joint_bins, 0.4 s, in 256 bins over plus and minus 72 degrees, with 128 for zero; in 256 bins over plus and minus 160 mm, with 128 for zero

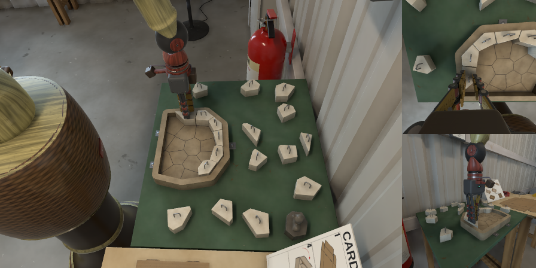R joints -10 20 43 101 1 15 24, 476 81 64, 0 0 -100, -26 -97 0, 18. Torso joints 418. Base. Camera 436 -567 780, 7 60 -80, 97 -23 -9

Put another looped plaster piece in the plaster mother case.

129 125 126 130 128 131 128 35 128 128 128 128
